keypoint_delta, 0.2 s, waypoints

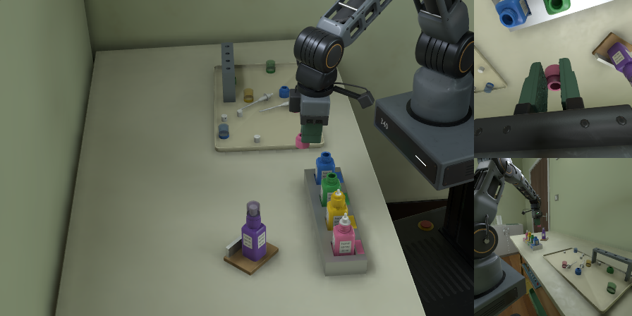R 122 886 1309, -5 100 1, -3 1 -100, 18. Base. Camera 1082, -2 58 81, 100 3 0

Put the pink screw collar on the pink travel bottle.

R523502452496501479504500515 B500500500
